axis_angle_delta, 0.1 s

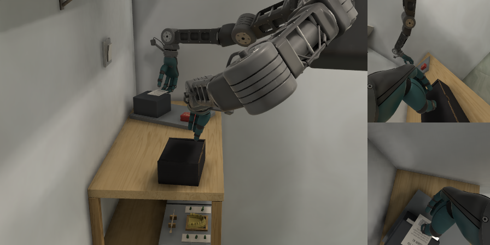R 660 -436 965, 17 69 -70, -17 -68 -71, 30, tips 15 24 124, 21 69 125, 4 70 125, -12 70 122. L 363 121 999, 25 -15 -96, -9 98 -18, 25, tips 15 -27 124, 21 -67 125, 4 -67 125, -12 -68 122. Base. Camera 86 1262 1473, 25 -90 -35, -96 -27 -1

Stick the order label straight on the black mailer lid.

right position: -0.5 0.6 0.1; rotation: -0.68 -0.19 -0.71 0.7; gripper: 3.0; thumb: 0.0 0.0 0.0; middle: 0.0 0.0 0.0
left position: 0.0 0.0 0.0; gripper: 2.6; thumb: 0.0 0.0 0.0; index: 0.0 0.0 0.0; middle: 0.0 0.0 0.0; ring: 0.0 0.0 0.0
base: 0.0 0.0 0.0
